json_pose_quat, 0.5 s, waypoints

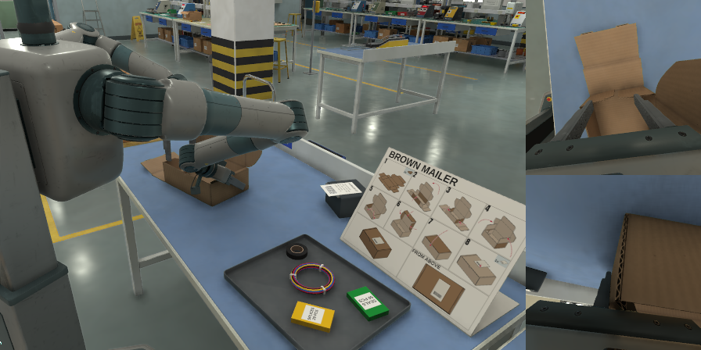R 613 -79 32, 76 -14 -63, 17 99 -3, 12. L 602 184 92, -2 0 -100, 98 -21 -2, 95. Base. Camera -416 -827 684, 76 48 -43, 54 -84 1
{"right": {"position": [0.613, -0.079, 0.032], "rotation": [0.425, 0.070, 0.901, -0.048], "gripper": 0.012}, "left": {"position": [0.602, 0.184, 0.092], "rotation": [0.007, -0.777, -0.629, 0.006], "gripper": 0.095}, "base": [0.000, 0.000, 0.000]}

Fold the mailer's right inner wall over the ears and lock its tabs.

{"right": {"position": [0.618, -0.083, 0.011], "rotation": [0.455, 0.069, 0.885, -0.067], "gripper": 0.009}, "left": {"position": [0.601, 0.185, 0.081], "rotation": [0.012, -0.779, -0.627, 0.011], "gripper": 0.096}}
